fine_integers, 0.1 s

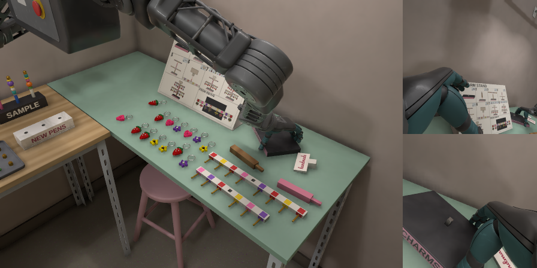R 435 -446 22, 20 -6 -98, 90 -39 21, 96, tips 25 -27 117, 21 99 126, 3 99 126, -12 99 122. L 235 257 310, 15 -84 -53, -92 7 -37, 96, tips 15 12 123, 21 -106 124, 4 -106 125, -13 -107 122. Base. Camera -383 -846 724, 57 55 -61, 69 -72 0
43464,-44629,2221,24844,16353,1994,9600,2497,-2690,11689,2112,9935,12575,336,9912,12553,-1248,9935,12195,23506,25737,31032,14491,-19294,11982,9600,1505,1197,12309,2110,-10566,12424,397,-10619,12530,-1254,-10691,12154,0,0,0

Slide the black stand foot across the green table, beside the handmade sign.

48391,-47808,2850,23346,17250,2408,9600,997,2310,12489,2125,9860,12571,359,9867,12570,-1243,9926,12192,23391,25737,30909,14494,-19292,11974,9600,1502,1195,12310,2112,-10562,12425,395,-10616,12531,-1257,-10692,12153,0,0,0
